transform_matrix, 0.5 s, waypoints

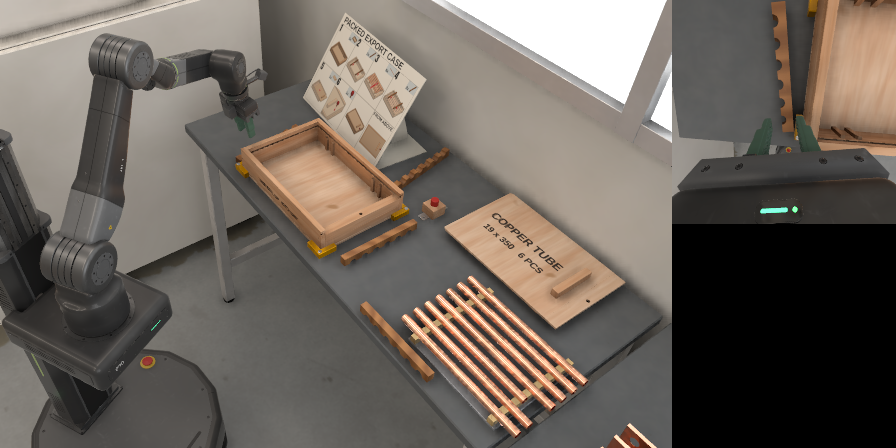R 67 636 98, 5 16 -99, 95 -30 0, 34. Base. Camera 960 -596 1225, -31 64 -70, 89 46 3
matrix: 0.296 0.954 0.050 0.067 0.940 -0.300 0.161 0.636 0.169 -0.001 -0.986 0.098; gripper: 0.034
base: 0.000 0.000 0.000

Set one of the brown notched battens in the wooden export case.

matrix: 0.303 0.951 0.055 0.073 0.936 -0.308 0.169 0.644 0.178 0.001 -0.984 0.015
